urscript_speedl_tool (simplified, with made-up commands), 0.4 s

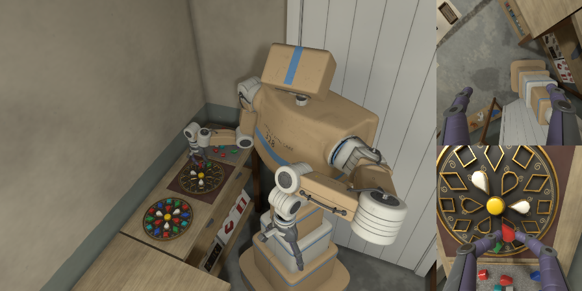R -242 1190 1209, 1 100 0, -88 0 48, 18, tips 0 -18 145, 0 16 146. L 96 891 509, 0 100 0, -53 0 85, 126, tips 0 75 146, 0 -74 147. Base. Camera 2001, -8 66 75, 99 12 0

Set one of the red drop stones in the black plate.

right: speedl(in_tool([0.004, -0.002, 0.030, 0.00, 0.00, 0.00]), a=5)
right: rq_move(248)
right: set_thumb([0.000, 0.000, 0.000])
right: set_index([0.000, 0.000, 0.000])
left: speedl(in_tool([0.000, 0.000, 0.000, 0.00, 0.00, 0.00]), a=5)
left: rq_move(0)
left: set_thumb([0.000, 0.000, 0.000])
left: set_index([0.000, 0.000, 0.000])
set_base([0.000, 0.000, 0.000])
